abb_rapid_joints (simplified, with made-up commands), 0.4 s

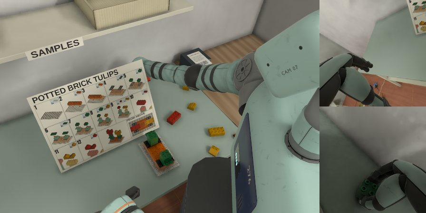R joints 27 41 2 39 83 -45 -1, 529 -534 776, 17 35 -92, 91 -43 0, 29, tips 13 17 105, 21 59 106, 5 59 105. L joints 70 57 -71 138 79 -112 131, 386 122 1014, 0 0 -100, -100 0 0, 81, tips 13 10 103, 18 -89 104, 3 -90 105. Torso joints 311. Base. Camera 226 253 1630, 7 -66 -75, -99 -16 4
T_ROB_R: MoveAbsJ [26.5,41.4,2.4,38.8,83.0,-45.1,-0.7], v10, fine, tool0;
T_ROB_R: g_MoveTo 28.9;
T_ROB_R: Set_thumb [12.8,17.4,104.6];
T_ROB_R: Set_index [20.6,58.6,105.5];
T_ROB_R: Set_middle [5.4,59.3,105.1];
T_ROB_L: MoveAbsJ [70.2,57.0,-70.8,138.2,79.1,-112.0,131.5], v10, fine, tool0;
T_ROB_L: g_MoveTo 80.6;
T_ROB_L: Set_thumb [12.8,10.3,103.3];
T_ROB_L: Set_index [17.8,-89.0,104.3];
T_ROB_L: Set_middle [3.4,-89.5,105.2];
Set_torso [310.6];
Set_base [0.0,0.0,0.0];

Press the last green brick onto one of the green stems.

T_ROB_R: g_MoveTo 11.2;
T_ROB_R: Set_thumb [15.6,44.7,95.5];
T_ROB_R: Set_index [19.0,46.1,101.4];
T_ROB_R: Set_middle [4.4,47.8,100.0];
